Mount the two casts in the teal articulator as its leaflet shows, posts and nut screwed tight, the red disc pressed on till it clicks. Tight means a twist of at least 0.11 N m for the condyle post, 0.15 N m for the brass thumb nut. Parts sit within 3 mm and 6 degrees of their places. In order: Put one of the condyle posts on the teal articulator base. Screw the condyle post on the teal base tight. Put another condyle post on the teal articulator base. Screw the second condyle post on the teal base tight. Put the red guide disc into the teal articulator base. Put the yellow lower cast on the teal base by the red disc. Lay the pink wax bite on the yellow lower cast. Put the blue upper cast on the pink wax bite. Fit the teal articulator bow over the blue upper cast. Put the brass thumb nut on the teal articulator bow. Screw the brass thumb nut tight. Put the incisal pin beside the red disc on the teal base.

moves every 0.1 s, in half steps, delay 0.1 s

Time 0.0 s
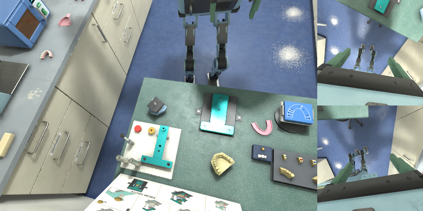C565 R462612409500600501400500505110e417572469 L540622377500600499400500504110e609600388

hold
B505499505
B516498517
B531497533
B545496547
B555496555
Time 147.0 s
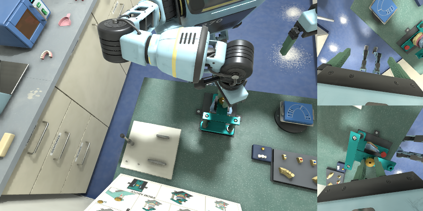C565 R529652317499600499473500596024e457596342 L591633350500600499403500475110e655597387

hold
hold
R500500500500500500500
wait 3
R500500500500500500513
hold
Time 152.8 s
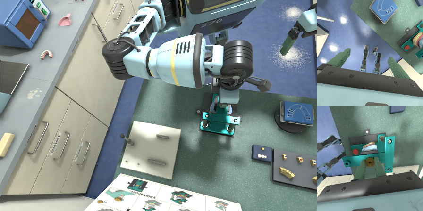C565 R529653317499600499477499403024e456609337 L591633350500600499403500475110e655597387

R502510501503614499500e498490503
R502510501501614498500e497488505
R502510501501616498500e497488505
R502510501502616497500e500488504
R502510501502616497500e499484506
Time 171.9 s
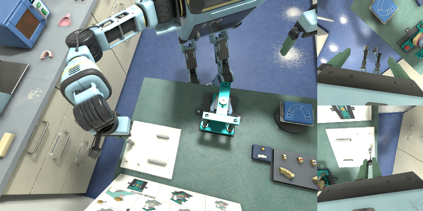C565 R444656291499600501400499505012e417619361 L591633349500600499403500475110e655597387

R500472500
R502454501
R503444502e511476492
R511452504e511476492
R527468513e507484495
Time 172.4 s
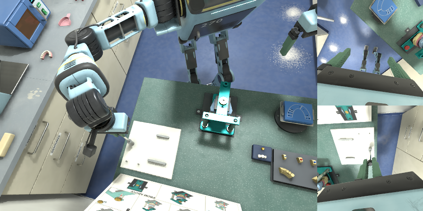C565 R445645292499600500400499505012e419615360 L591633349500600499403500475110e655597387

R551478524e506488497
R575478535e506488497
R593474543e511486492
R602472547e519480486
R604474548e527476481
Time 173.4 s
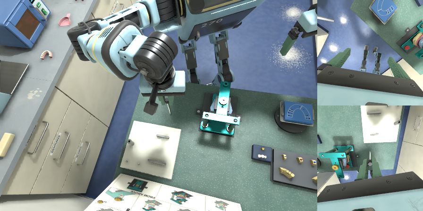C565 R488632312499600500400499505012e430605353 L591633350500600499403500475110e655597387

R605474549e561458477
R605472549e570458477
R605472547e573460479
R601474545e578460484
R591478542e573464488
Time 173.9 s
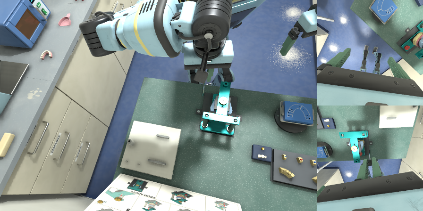C565 R516625325499600500400499505012e447594347 L591633350500600499403500475110e655597387

R575486537e564474492
R553496525
R527506513
R509506505
R502504501
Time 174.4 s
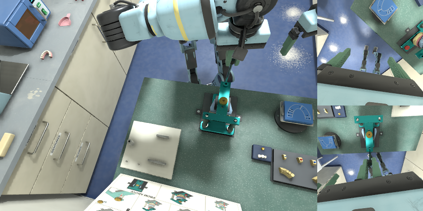C565 R534622333499600500400499505012e461588345 L591633350500600499403500475110e655598387

hold
hold
hold
R501504498
R501508498
R501512498501500503500
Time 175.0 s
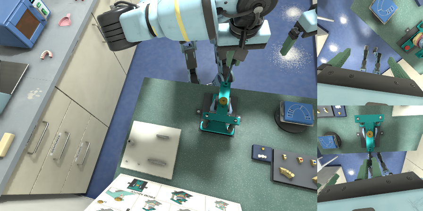C565 R534623333499600500400499505012e461589344 L591633350500600499403500475110e655598387

R500512500
R500510500
R500510500
hold
hold
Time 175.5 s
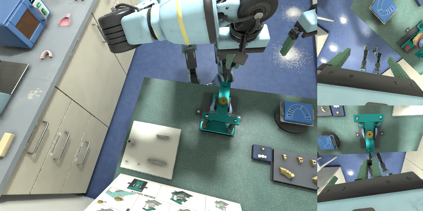C565 R534626333498600500400498505012e461590344 L591633349500600499403500475110e655598387

hold
R500510500
R500522500
R498540499
R498554499
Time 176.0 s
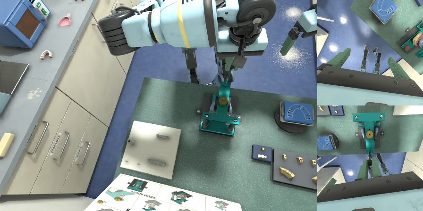C565 R534629333498600500400498505012e461591343 L591633350500600499403500475110e655598387

R498564499e490524490
R500562500e491522491
R500556500e493520492
R498548499
R498532499
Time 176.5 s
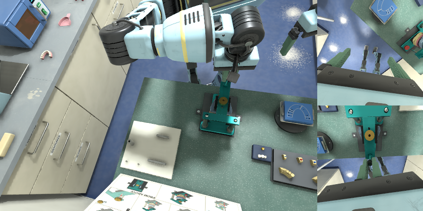C565 R534645333498600500400498505012e459597340 L591633349500600499403500475110e655597387

R500520500
R500514500
R500512500
R500506500
hold
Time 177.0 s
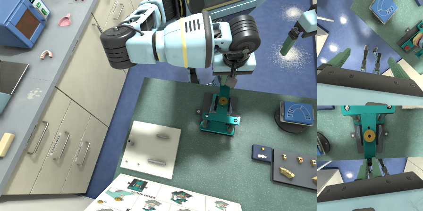C565 R534650333498600500400498505012e458600339 L591633350500600499403500475110e655597387

hold
R500502500500500500524
hold
hold
R500500500
hold
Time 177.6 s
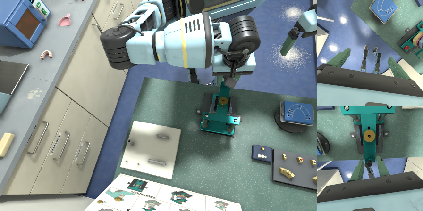C565 R534650333498600500400498505036e458600339 L591633349500600499403500475110e655597387

hold
R500490500
R500476500
R498454499
R491438500499500502507
R473434499e482472520
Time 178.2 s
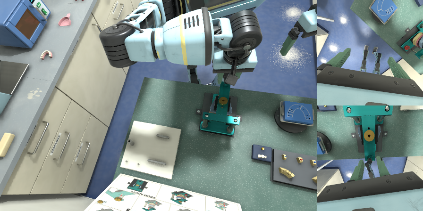C565 R534645333498600500400498505036e458598340 L591633349500600499403500475110e655597387

R450438495500498500519e463478525
R425450490e442494527
R409462491500500500527e429506529
R412472490e433510529
R427478491502500501503
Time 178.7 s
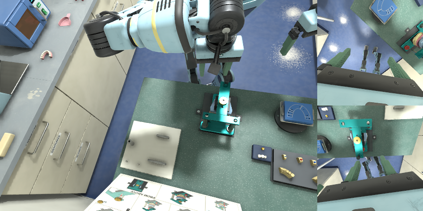C565 R516630331498600500400498505063e443595348 L591633349500600499403500475110e655597387

R450484495
R470490497
R488496498
hold
R500500500
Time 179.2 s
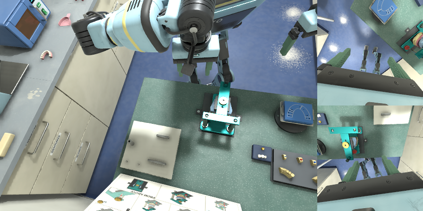C565 R506627330498600501400498504067e438597351 L591633350500600499403500475110e655597387

hold
hold
hold
hold
hold
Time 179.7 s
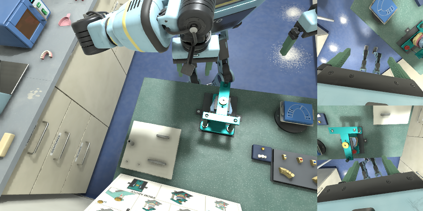C565 R506627330498600501400498504067e438597351 L591633349500600499403500475110e655597387

hold
hold
hold
hold
hold
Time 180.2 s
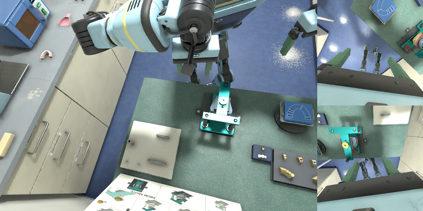C565 R506627330498600501400498504067e438597351 L591633349500600499403500475110e655597387

done
